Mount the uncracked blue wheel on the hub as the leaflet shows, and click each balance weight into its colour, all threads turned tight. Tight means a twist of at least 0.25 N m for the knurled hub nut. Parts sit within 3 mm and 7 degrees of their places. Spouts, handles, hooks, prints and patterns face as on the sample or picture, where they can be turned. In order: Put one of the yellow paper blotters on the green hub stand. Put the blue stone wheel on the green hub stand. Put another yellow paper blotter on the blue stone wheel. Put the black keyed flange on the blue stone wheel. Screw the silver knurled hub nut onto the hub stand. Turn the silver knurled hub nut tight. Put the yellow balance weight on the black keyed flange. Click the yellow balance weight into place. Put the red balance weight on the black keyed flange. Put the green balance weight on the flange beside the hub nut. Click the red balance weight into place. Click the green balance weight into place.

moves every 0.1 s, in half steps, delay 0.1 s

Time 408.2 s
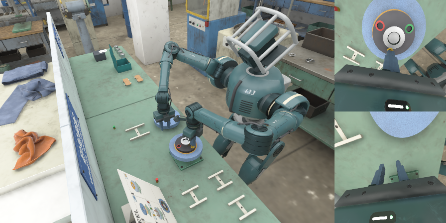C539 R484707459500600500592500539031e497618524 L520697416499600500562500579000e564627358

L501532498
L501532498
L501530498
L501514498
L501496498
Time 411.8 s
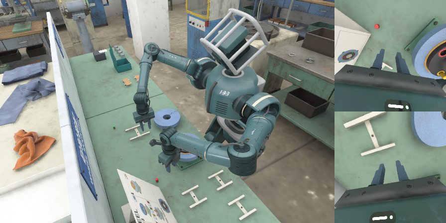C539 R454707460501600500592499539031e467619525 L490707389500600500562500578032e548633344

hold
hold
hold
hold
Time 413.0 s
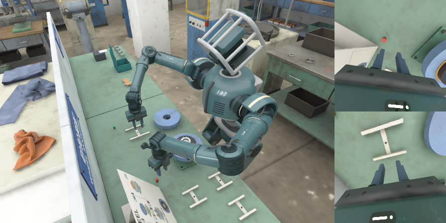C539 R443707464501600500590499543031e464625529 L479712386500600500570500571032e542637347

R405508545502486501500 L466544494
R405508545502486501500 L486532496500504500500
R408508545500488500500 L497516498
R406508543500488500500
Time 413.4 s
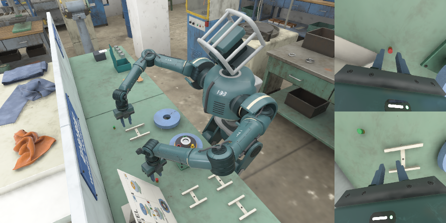C539 R423709473501600500586499552031e463630532 L473721385501600500575499566032e536643351

R406512543502486501500
R411520542502486501500
R425532534501490503500
R445542525499492502500
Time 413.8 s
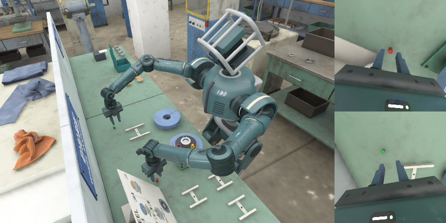C539 R402713483500600500580500560031e460639525 L473721385500600500575500566032e536643351

R471540513
R490530505
R498514499
R500504500
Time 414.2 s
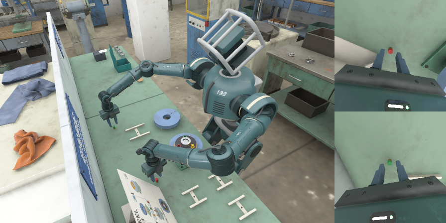C539 R398719485500600500579500561031e459643523 L473721385500600500575500566032e536643351

hold
hold
R498510499 L502512501
R499522497 L502524501
R499528497 L500530500
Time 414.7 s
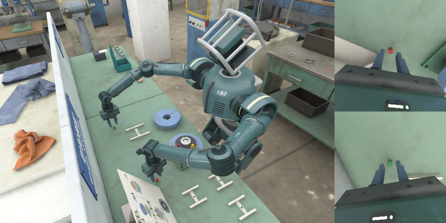C539 R398720485500600500579500561031e459645522 L474722385500600500575500566032e536644351

R498524499 L500528500
R500514500 L499516502
L500506500
hold
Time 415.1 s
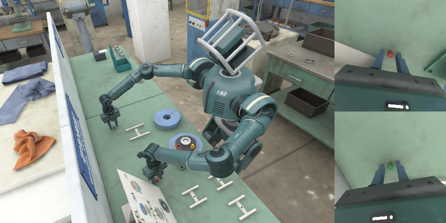C539 R398725484500600500579500561031e459646521 L474727385500600500575500566032e535646352

R500500500500500500468 L500500500500500500468
hold
hold
hold
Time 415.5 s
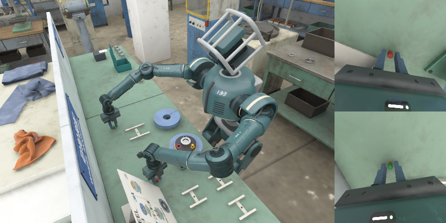C539 R398725484500600500579500561018e459646521 L473727385500600500575500566020e535646352

hold
hold
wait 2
L500488500
L502472501500498500500
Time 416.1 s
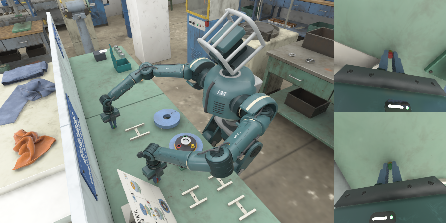C539 R398725484500600500579500561011e459646521 L473727385500600500575500566012e535646352

L512450512500484500500
L523434528500468500500
L537430543500450500500
L547434554500440500500e514450497
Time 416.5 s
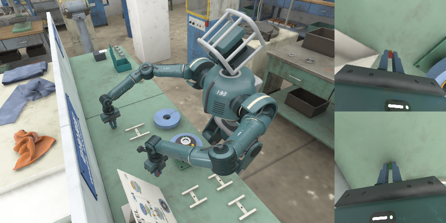C539 R398725484500600500579500561011e459646521 L478714390500600500559500581012e538639350

L552442557500434500500e512450500
L552448557501432498500
L549450558501432498500
L551450559501432498500
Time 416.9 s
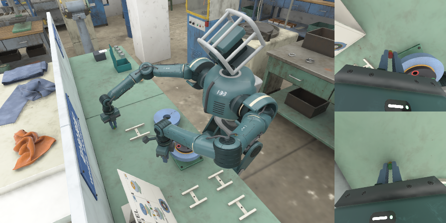C539 R398725484500600500579500561011e459646521 L487704401500600500522500598012e539631350

L551452559500432500500
L550458556500434500500
L546476551501438498500e496466519
L539496544501446498500e493472519
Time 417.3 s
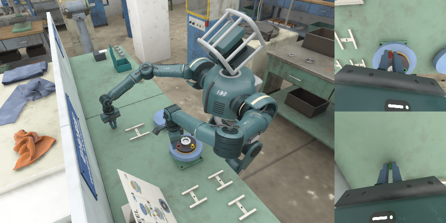C539 R398725484500600500579500561011e459646521 L499694414500600500470500595012e540621354

L525514529500466500500e490490513
L511522513500486500500e491508504
L501518503e496508500
hold
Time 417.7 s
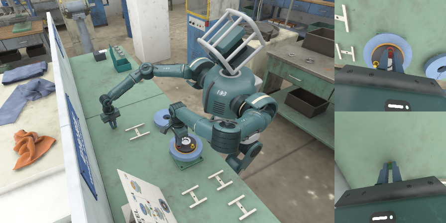C539 R398725484500600500579500561011e459646521 L502697418500600500455500589012e538621356

L500500500
hold
hold
L498502499
L498504499502500501500
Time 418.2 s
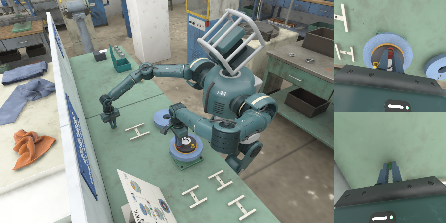C539 R398725484500600500579500561011e459647521 L502697418500600500455500590012e538621356

L500508500
L500512500
L500514500
L500512500
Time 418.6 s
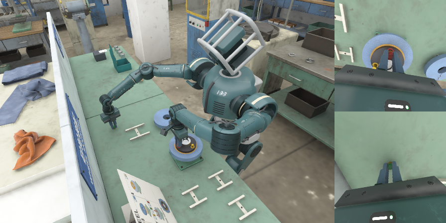C539 R398725484500600500579500561011e459647521 L502699418500600500455500590012e538622355

hold
L500502500
hold
hold
L500500500500500500510
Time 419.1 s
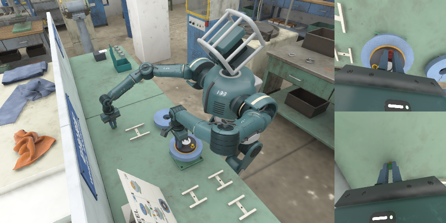C539 R398725484500600500579500561011e459647521 L502700418500600500455500590012e537623356

L500500500500500500509
hold
hold
L500496500
L500488500
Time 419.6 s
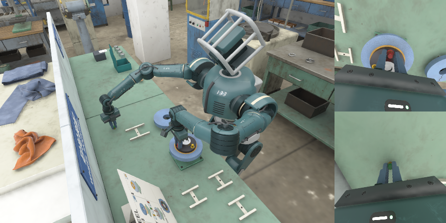C539 R398725484500600500579500561011e459647521 L502700418500600500455500590021e537623356

L500480500
L500480500
L500484500
hold
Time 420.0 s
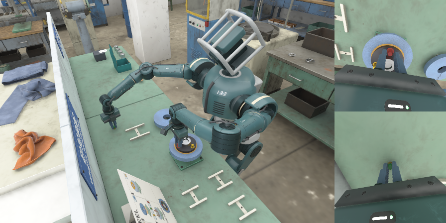C539 R398725484500600500579500561011e459647521 L502697418500600500455500590021e538621355

hold
hold
L500500500500500500479
hold
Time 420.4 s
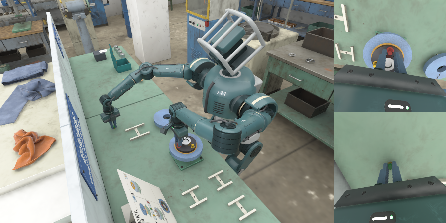C539 R398725484500600500579500561011e459647521 L502696418500600500455500590019e538621355

hold
hold
hold
hold
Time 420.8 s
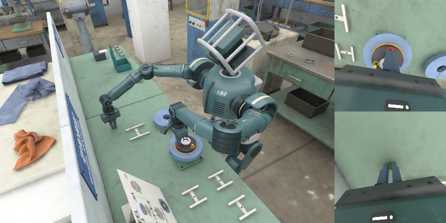C539 R398725484500600500579500561011e459647521 L502696418500600500455500590000e538621355

L500504500
L500508500
L500514500
L500518500
L500524500
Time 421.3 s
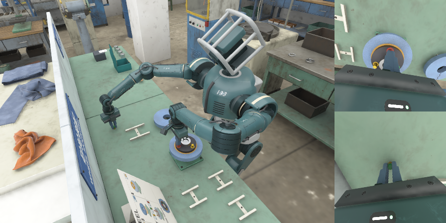C539 R398725484500600500579500561011e459647521 L502697418500600500455500590000e538621355

L500528500
L500530500
hold
L500520500
L500504500
L500486500
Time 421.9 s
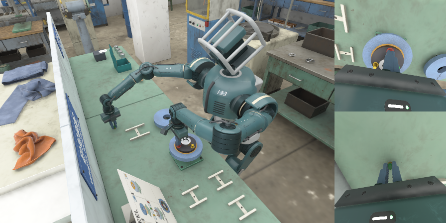C539 R399725484500600500579500561011e459647521 L502697418499600500455500589000e538622355

L500466500
L500464500
L500480500
hold
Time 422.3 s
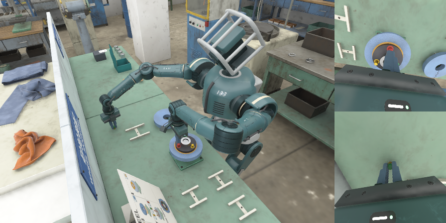C539 R398725484500600500579500561011e459647521 L502692418500600500455500590000e539619355

hold
hold
R500490500 L507500492500504500540
R503476499500498500500 L513498482500508500540
R517458491502488501500 L526496464500518500540
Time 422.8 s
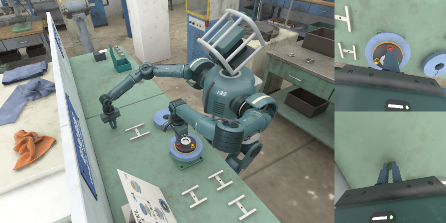C539 R398724484500600500579500561011e459646521 L502692417500600500456500590000e540619355

R535446484502476501500 L539494451498528499540
R562448472500460500500 L551492435498536499540e573502449
R581456463498446499500 L557490425500542500540
R594466457501438498500e514462532 L562490421500544500540
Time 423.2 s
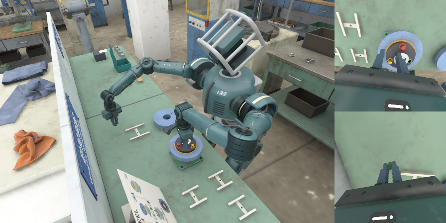C539 R405715481499600500568500573011e461639527 L510691408500600500473500596036e550620347

R598470454501438498500e511466521 L562490421498544499540
R598474454501438498500 L555492428498538499540
R597476456499438497500 L545492441498532499540
R597476456498436499500 L532496459498524499538
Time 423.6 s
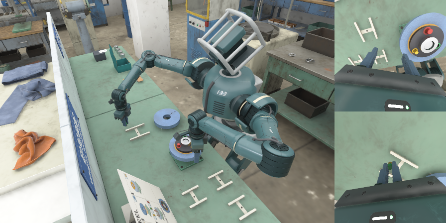C539 R426708472499600501529500596011e463632532 L522689392500600500503500600072e572625336

R597476456498436499500 L520498475498516499500
R597476456500438500500 L509498489
R598476454501438498500
R598474454501438498500e499476471
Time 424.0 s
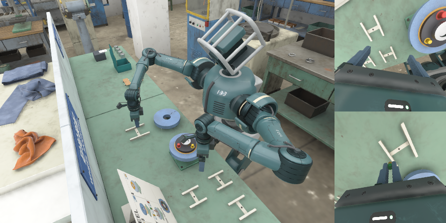C539 R448703462499600500479500598011e464628531 L527688385500600500516500599110e581628334

R600474455501436498500e499474467
R600474455498436499500e499478460
R599476457498438499500e499478455
R597476456498438499500e499480448
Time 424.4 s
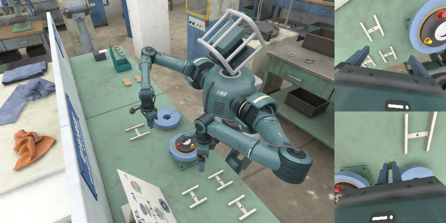C539 R469698453499600500437500578011e464623523 L527688386500600500516500599110e580628334

R600474455500438500500
R600474455500438500500
R600476455501438498500
R599478457499438497500
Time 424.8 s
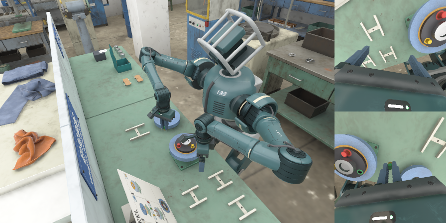C539 R489692444499600500410499543011e464619509 L527688386500600500516500599110e580628334

R596484458498438499500
R586502463498446499500
R570520470498458499500
R541528483498476499500
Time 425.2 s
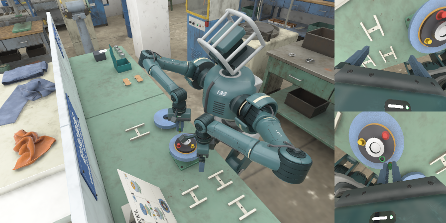C539 R508691435499600500400499502011e466618493 L527688386500600500516500599110e580628334

R516526493501490498500
R501516498 L500500500
hold
hold
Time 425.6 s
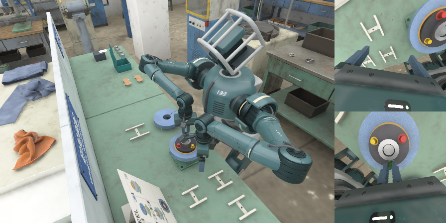C539 R511695434500600501400500495011e466620490 L527688386500600500516500599110e580628334

hold
R498504503
R495508504
R494510506
R494508506
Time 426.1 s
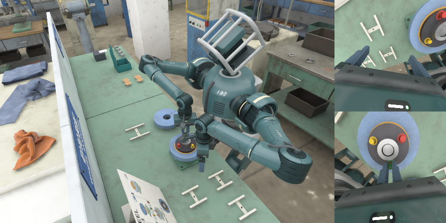C539 R511696434500600501400500495011e466621490 L527688385500600500516500599110e581628334

R498510503
R499512502e501498498
R500512500
R500512500
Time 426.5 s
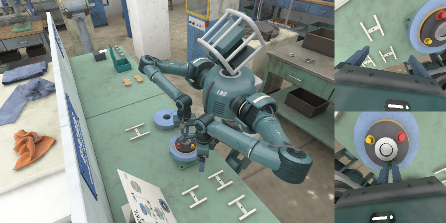C539 R510699435500600501400500495011e466621491 L527688386500600500516500599110e581628334

hold
hold
R500500500499500502500
hold
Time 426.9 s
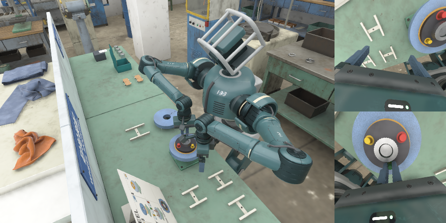C539 R510700435500600500400500495011e466622490 L527688385500600500516500599110e581628334

hold
R500500500500500500510
R500500500500500500509
hold
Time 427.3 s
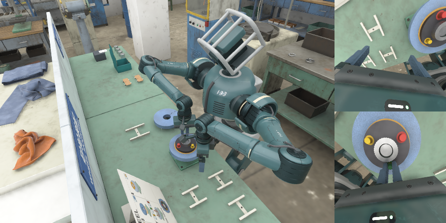C539 R510700435500600500400500495016e466622490 L527688385500600500516500599110e581628334

hold
hold
R500492500
R500484500
R500480500
